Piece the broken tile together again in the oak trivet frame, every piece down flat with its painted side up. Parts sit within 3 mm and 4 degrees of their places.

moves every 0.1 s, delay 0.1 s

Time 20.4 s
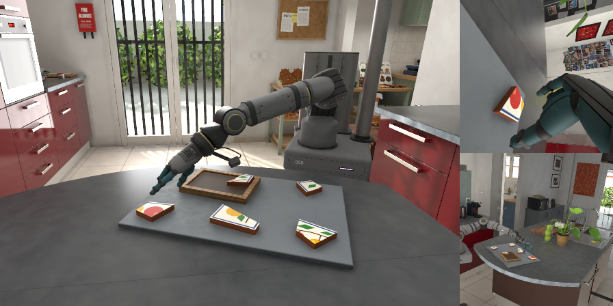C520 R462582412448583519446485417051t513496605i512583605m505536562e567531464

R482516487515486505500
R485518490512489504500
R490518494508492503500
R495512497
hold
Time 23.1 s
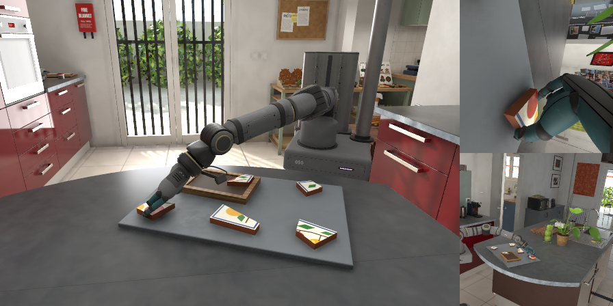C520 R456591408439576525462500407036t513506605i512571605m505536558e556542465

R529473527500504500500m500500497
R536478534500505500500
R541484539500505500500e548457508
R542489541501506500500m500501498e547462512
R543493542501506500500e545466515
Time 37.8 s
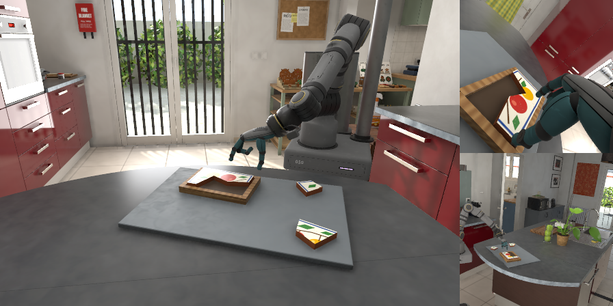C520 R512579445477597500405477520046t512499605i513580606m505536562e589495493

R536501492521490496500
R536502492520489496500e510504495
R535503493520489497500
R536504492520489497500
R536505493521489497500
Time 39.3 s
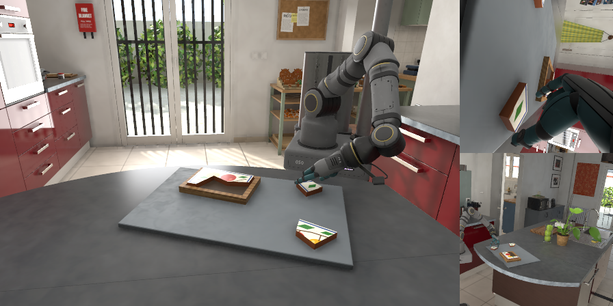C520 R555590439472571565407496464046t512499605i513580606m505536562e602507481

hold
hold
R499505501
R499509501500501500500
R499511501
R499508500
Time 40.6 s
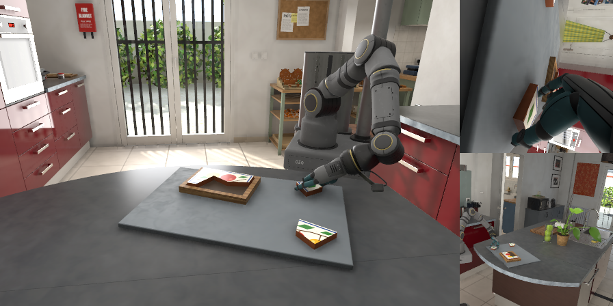C520 R555594439472571565407496464046t512499605i513579606m505536562e602509479

Rt500511500i500490500
Rt500501500i500499500
Rt500504500i500496500m500500498
R498498500500499500500t501506500i501494500m500500497
R496491500500496500500t501507499i501493499
R493483500500491500500t500508499i500492499m500500497
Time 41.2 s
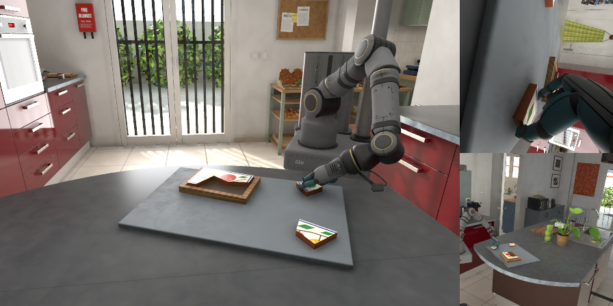C520 R555593439472571565407496464032t512509605i513570606m505536560e602509479

R490480500500485500500t500508499i500492499
R487481499500481500500t500509499i500491499m500500497
R486485499500478500500e497480523
R485488499500477500500
R486491500500477500500m500500498
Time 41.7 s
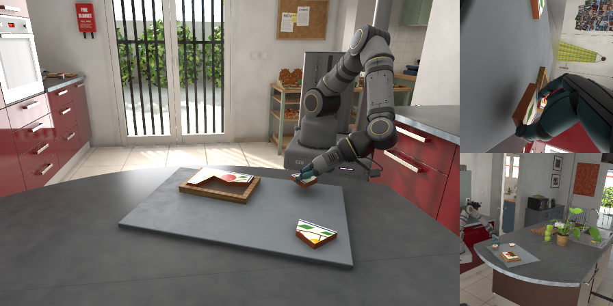C520 R550586438459571557417496445031t513509604i513569605m506536556e600501487

R485492500500477500500
R484493500500477500500
R485494499500477500500i501492500m500501498
R485495500500477500500
R485495500500478500500
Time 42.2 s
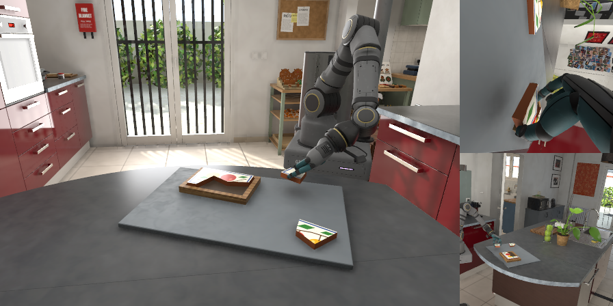C520 R544583437441571539441496419031t513509604i513569605m506537554e596494497

R484496500500478500500
R484496500500478500500
R484497500500477500500
R484497500500477500500
R484498500500477500500
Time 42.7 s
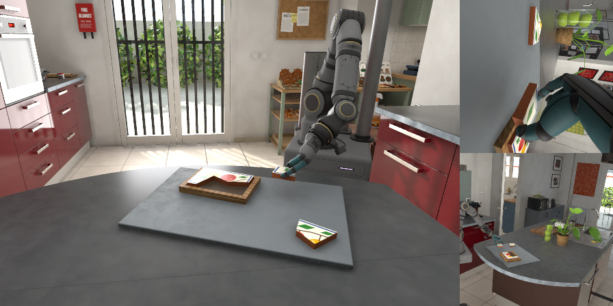C520 R537581437431571517472496404032t513509604i513569605m506537553e589489505

R484498500500477500500
R484498499500477500500
R483497499500477500500
R483498500500477501500
R483498500500476501500
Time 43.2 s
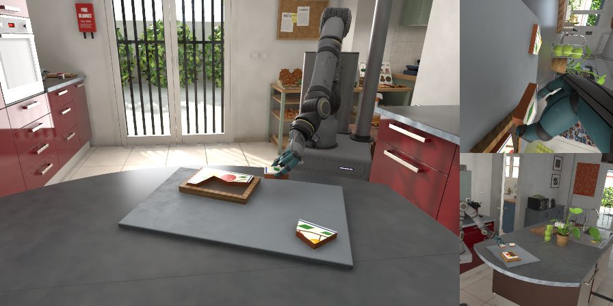C520 R530580436430571493506496400032t513509604i513569605m506537553e581487512

R483499500500476500500
R483500499501476500500
R484501500501477500500
R485502500501477499500
R484501500501476499500
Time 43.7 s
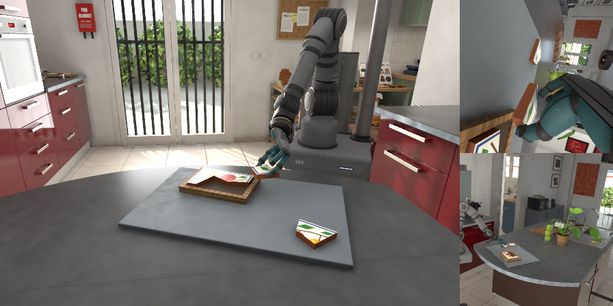C520 R522580435435570469540496408031t513509604i513569606m506537553e577488510

R483502500501476499500
R483502500501476500500
R483502500500477500500
R483502499500477500500e481519468
R482503499500477500500
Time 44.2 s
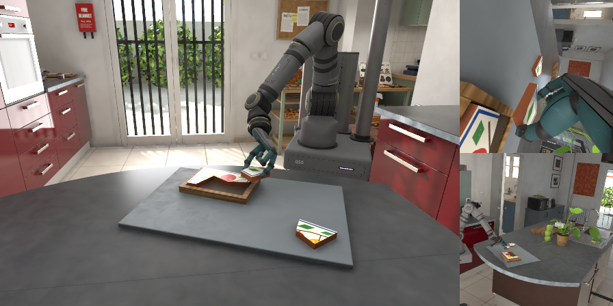C520 R515580434451570449569497428031t513509604i513569606m506537553e571493499

R482503499500477500500
R482504499500477500500
R482505499500477500500
R483506499500478500500
R484509499500480500500
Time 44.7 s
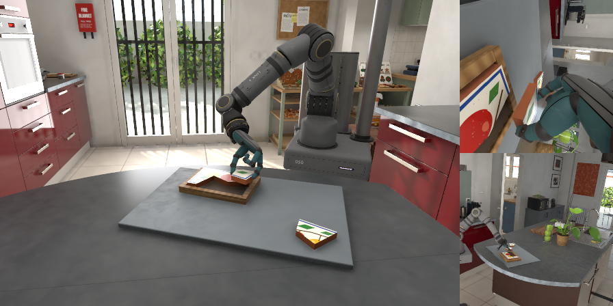C520 R508582433471571435590497456031t513509604i513569606m506537553e560503487

R487510499500484500500
R491508499500490500500
hold
R499501500t499508500
hold
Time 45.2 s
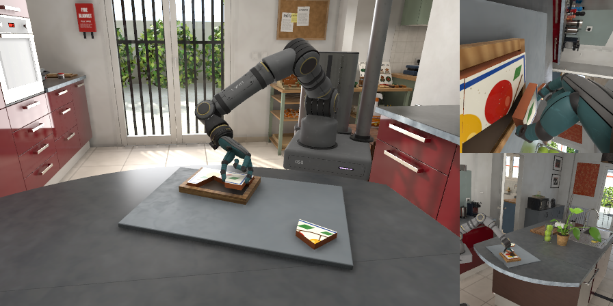C520 R504586433486571431597496477031t513509604i513569606m506537553e550512483

hold
hold
R501502500500500499500
R502504500500501499500
R502507499
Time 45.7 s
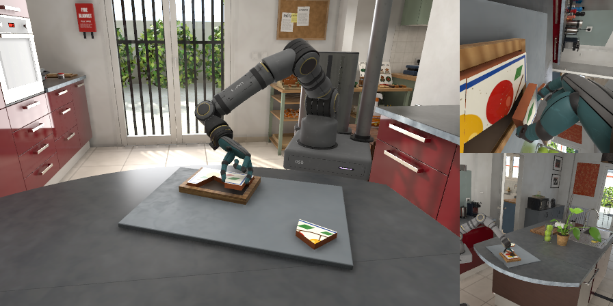C520 R504586433486571431597496477032t512509605i513569606m506537553e550512483

R501508500
R500506500
R499503502
R499501502
hold
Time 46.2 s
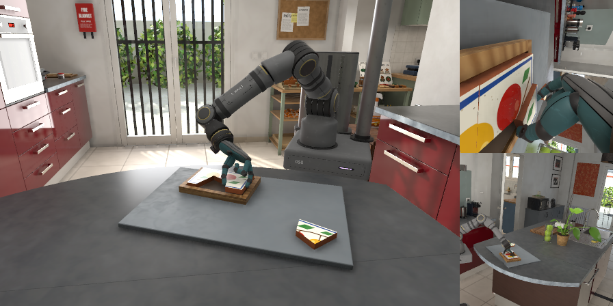C520 R504589433486571431597496476032t512509605i513569606m506537553e550513482

R500502501
R500503500
R501503500
R501502500
R501502500
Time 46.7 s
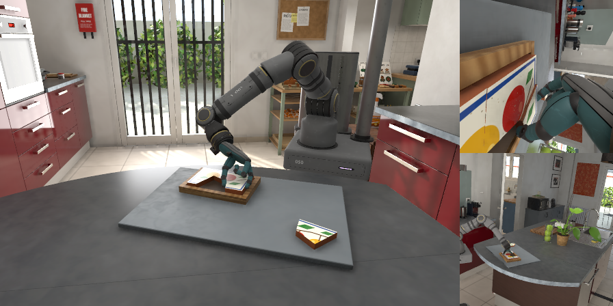C520 R504590433486571431597496476032t512509605i513569606m506537553e550514482

R500502500
Rt501509499
hold
R500500500
hold
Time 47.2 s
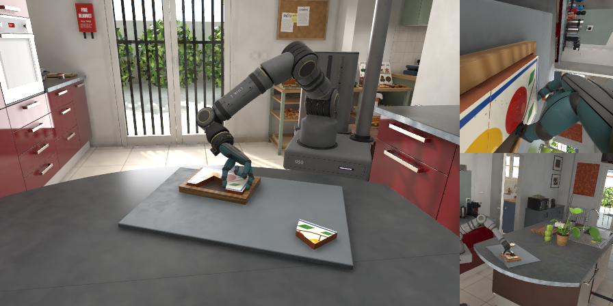C520 R504591433486571431597496476031t512509604i513569606m506537553e549514482

hold
hold
hold
R501500500
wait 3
Rt500506500i500494500
R500499500t500502500i500498500
Rt500499500i500501500
R500497499t500499500i500501500
R501490498t500498500i500502500
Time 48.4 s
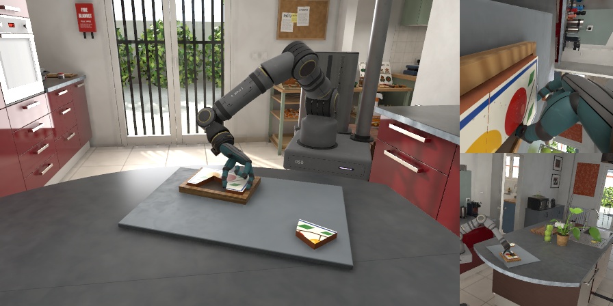C520 R505590433486571431597496476034t512508604i513570606m506537553e550514482

R504482495500501500500t500498500i500502500
R514476484500504500500t500494500i500506500m500500501
R524475472500508500500t500490500i500511500m500499505
R534478461500510500500t500486499i500514499m500499507
R539484456500512500500m500499506
